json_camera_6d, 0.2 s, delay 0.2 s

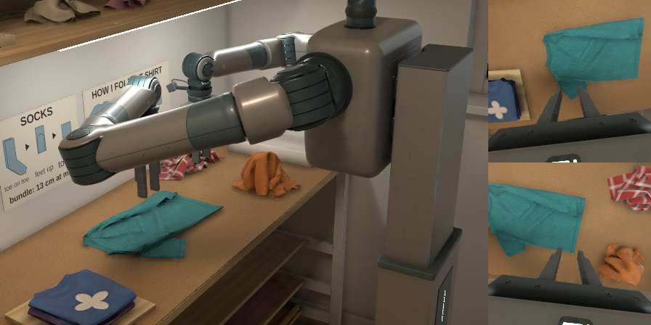R -121 -18 1985, 0 93 38, 51 -33 80, 40. L -241 68 1771, 0 93 37, 50 -32 80, 40. Base. Camera 892, -1 -93 -37
{"right": {"position": [-0.121, -0.018, 1.985], "rotation": [-0.862, -0.187, 0.471, 0.506, -0.327, 0.798], "gripper": 0.040}, "left": {"position": [-0.241, 0.068, 1.771], "rotation": [-0.865, -0.187, 0.465, 0.501, -0.323, 0.803], "gripper": 0.040}, "base": [0.000, 0.000, 0.000]}

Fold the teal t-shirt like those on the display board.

{"right": {"position": [-0.115, -0.014, 1.983], "rotation": [-0.862, -0.187, 0.470, 0.506, -0.327, 0.798], "gripper": 0.040}, "left": {"position": [-0.234, 0.072, 1.768], "rotation": [-0.775, -0.235, 0.587, 0.632, -0.290, 0.719], "gripper": 0.040}, "base": [0.000, 0.000, 0.000]}
